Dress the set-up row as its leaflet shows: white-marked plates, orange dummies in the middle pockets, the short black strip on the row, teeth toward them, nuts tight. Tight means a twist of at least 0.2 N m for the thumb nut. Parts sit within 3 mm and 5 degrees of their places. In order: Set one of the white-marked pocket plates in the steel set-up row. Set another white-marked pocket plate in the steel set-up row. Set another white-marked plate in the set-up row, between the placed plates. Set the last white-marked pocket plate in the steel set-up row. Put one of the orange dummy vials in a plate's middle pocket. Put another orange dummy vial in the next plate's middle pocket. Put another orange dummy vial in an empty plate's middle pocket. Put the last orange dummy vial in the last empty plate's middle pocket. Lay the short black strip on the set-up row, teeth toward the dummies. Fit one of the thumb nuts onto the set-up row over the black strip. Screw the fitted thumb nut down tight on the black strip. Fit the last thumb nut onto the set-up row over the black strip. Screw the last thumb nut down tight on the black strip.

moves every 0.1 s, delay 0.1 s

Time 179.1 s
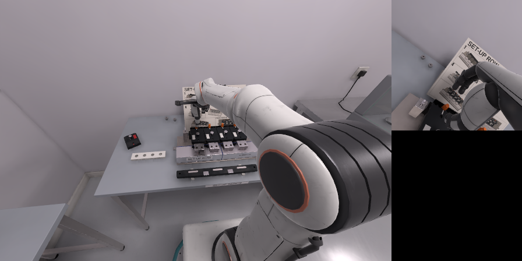C542 R501620406499600509490491599067t521522676i534610678m509610678r485560590l469557582e534535270 E494542

Rr500499501l500499501
Rr500499501l500499501
Rr500499501l501499501
Rr500499501l501499501 B499500500
Rr500499501l501500501 B491500500
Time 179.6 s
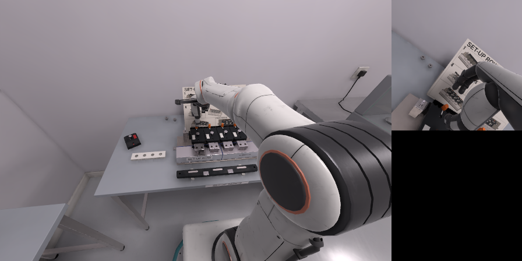C542 R502619406499600509490491599068t521521676i534610678m509611678r486559592l469556583e534535270 E494542

Rr500499501 B477500500
Rr500499501 B463500500
B452501500
B446501500
